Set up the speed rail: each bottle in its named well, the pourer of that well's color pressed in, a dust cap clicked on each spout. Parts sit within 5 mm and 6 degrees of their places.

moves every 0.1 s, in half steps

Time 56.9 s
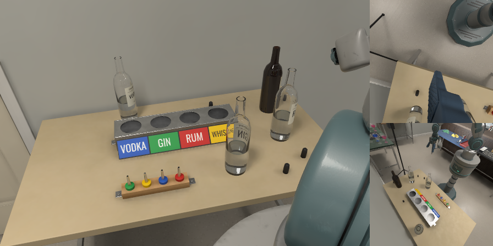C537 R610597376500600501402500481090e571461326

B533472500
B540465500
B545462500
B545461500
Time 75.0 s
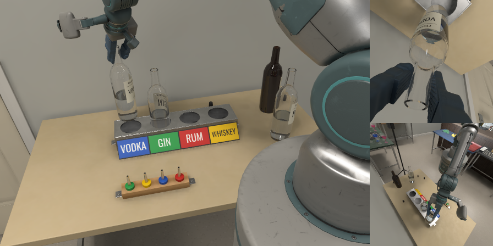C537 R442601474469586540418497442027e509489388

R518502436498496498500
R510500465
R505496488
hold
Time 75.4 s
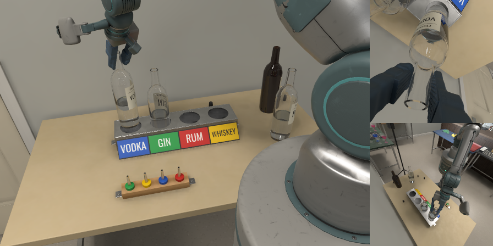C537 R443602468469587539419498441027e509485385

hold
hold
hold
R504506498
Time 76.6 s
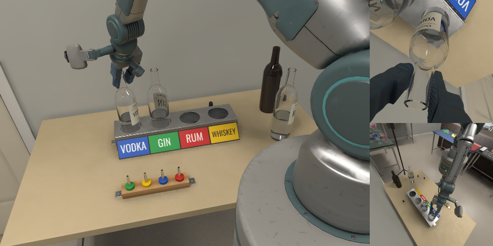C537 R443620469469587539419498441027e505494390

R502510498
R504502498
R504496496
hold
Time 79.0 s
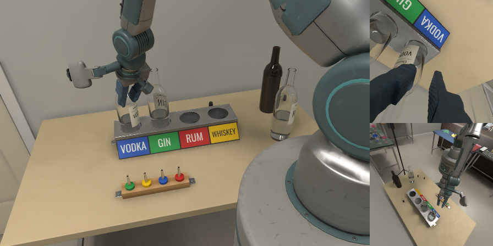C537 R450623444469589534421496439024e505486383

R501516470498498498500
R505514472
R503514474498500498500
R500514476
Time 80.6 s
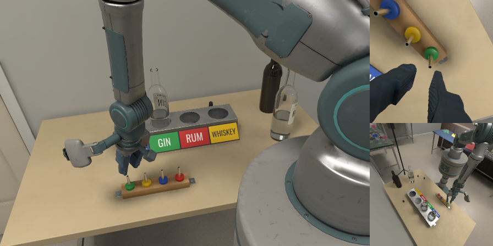C537 R452656404474594520428495430024e486502377

R502498498
hold
hold
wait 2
R500498500
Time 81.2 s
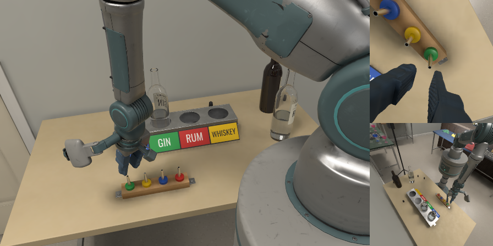C537 R452656404474595520429495430024e486502377

hold
hold
hold
R500516498
R498536498
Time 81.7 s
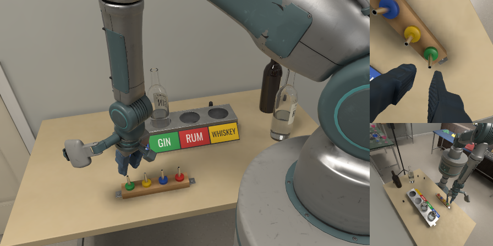C537 R451656404474595520429495430024e486504378

R498548498
R500546498500502500500
R502538498
R502528498500500500492
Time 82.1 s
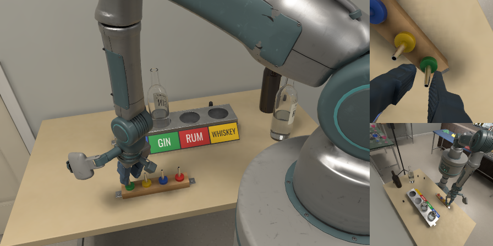C537 R451668404475595520428495431024e482513379

R504514500
R506502503
hold
hold
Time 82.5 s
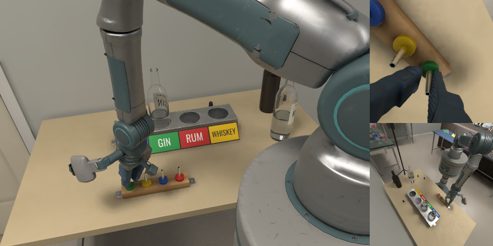C537 R451670405475595520428495430016e482515380

R502498498
R502498498500500500485
hold
hold
hold
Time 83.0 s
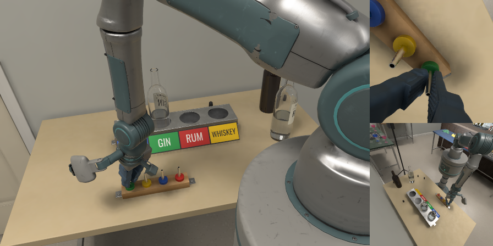C537 R451670405475595520428495430007e482515380

hold
hold
hold
hold
R502476498
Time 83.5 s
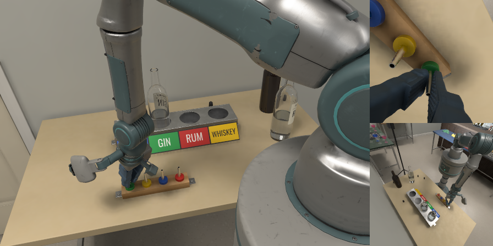C537 R451670405475595520428495430006e482515380

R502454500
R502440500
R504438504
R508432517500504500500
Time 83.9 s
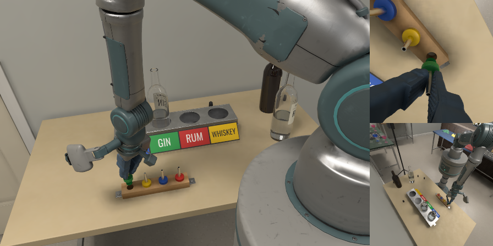C537 R451659405474595520428495430006e485505378

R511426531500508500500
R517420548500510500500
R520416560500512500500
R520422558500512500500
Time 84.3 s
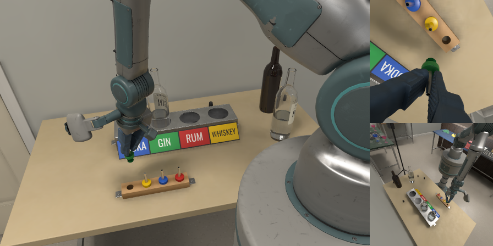C537 R454643415476595521424495436006e495492379

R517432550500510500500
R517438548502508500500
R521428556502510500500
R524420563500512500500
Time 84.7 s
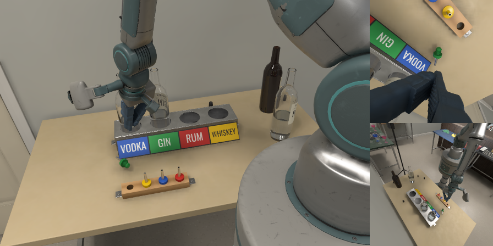C537 R458628426477594523419495441000e504483379

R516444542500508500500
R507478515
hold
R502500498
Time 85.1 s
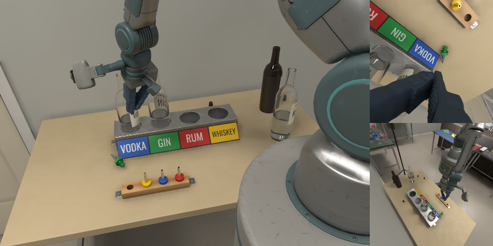C537 R460621432478595524417495444000e508480378

hold
R502498498500500500515
R492512499502498498500
R478532502503496494500
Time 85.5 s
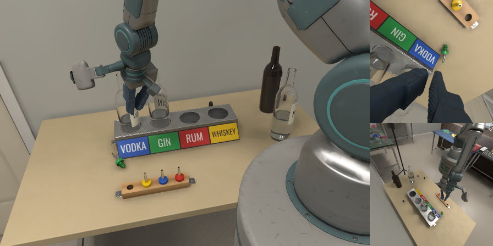C537 R459622432478595524417495444008e507481379

R465554507505494490500
R455568510507494487500
R453576509508494485500
R451576509507492487500
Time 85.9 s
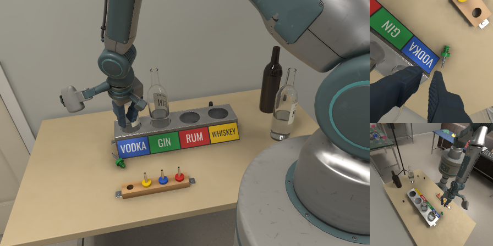C537 R451635434485595526420504441015e495495381

R451574509507492487500
R453574509509492487500
R451574509509492487500
R451574509507492487500
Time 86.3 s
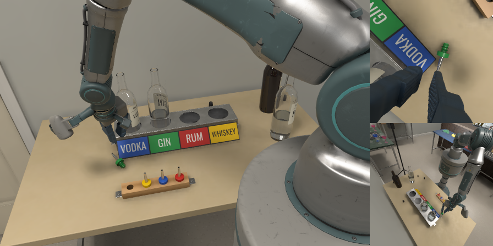C537 R439654436495595531425517436015e484514382

R457564508507494489500
R467552505505494490500
R482528502
R494508499502498500500
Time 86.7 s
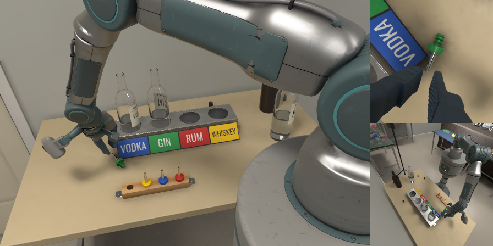C537 R431666438502594534429525434015e478529381

R500496500
hold
hold
R508508499504502502500
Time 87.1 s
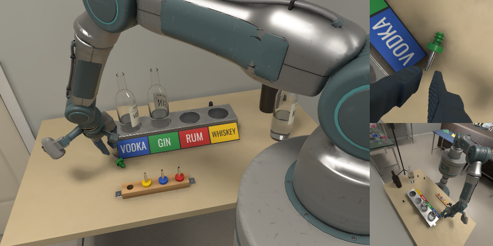C537 R431666438501594535429525434015e478530381

R514524497510506505500
R516532498512506505500
R512532501510504505500
R507528507
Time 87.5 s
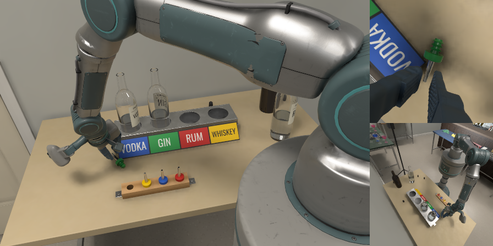C537 R433672438499591541426527439015e477534381

R505524509502502502500
R503518508
R501514506
R504508504
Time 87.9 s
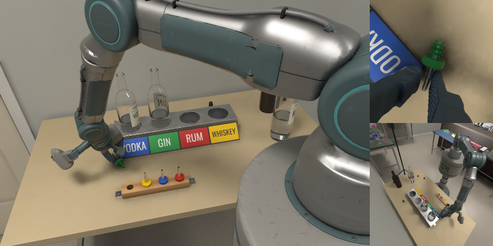C537 R433677440499591541425527439015e477539382

R506500503
R506496503
hold
R502496498
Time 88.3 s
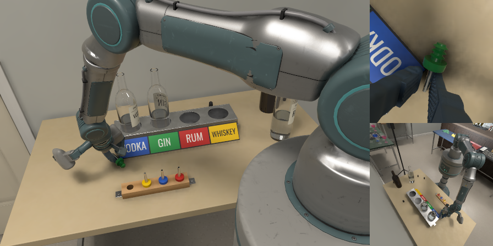C537 R434678441499591541425527439015e477539382

R502496496500500500485
hold
hold
hold
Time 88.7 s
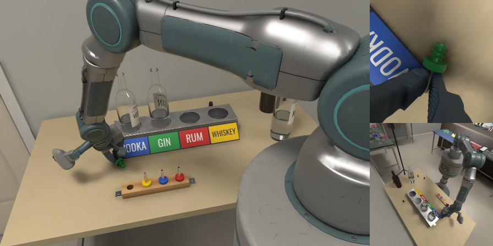C537 R434678441499591541425527439006e477539382

hold
hold
R503476494
R503454490
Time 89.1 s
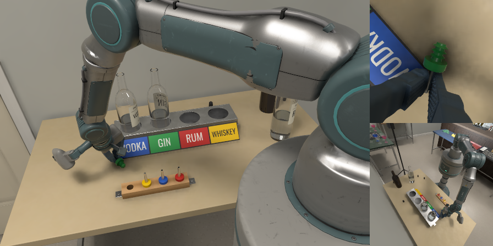C537 R434677441499591541425527439006e477538382

R503442488500498500500
R507440491500498500500
R512428499498500502500
R519414508496502504500
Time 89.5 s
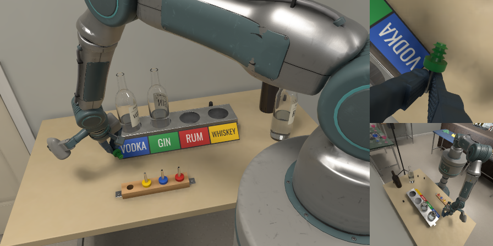C537 R435663439498591541426526439006e479525381

R526404519493502505500
R530398523493502507500
R530396525493502507500
R530396525493502505500
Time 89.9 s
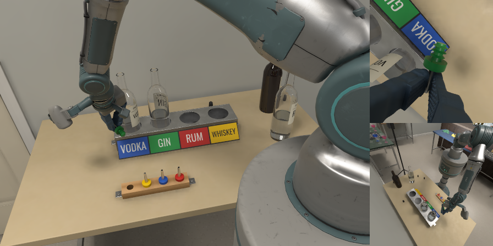C537 R439645443494592538424520438006e488506382

R531396527493504505500
R535398532495504508500
R537402536495504508500
R541404536493504507500
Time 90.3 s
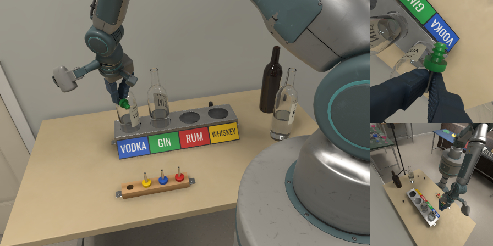C537 R447621451489593534421512440006e500491382

R544408543493506507500
R550412547495506510500
R555420554495508510500
R559428556495508508500
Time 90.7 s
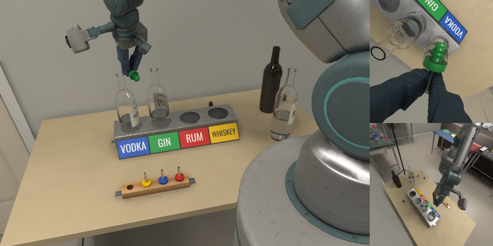C537 R457603461484594530418504443006e512481383

R551446551497508506500
R542462540497508506500
R526480523
R511490507
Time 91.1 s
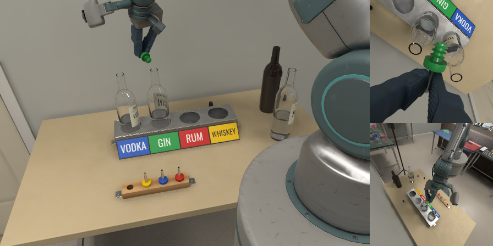C537 R466594470481594529415499447006e519478385

hold
hold
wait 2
R504498498
hold
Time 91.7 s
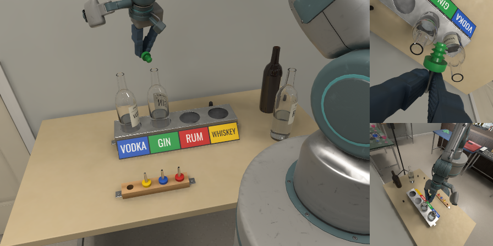C537 R466594470482594529415500447006e519478385

hold
hold
R504494498508500505500
R506494503517500510500
R506494505523500514500
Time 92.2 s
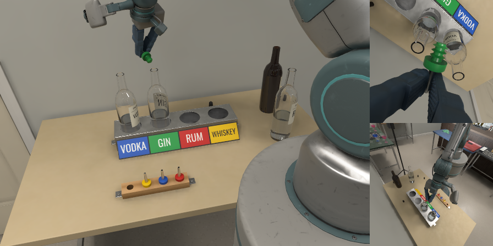C537 R466594471480592532415500447006e520477384

R506498505526502519500
R506500505528502519500
R508500505528502519500
R508498505528502519500
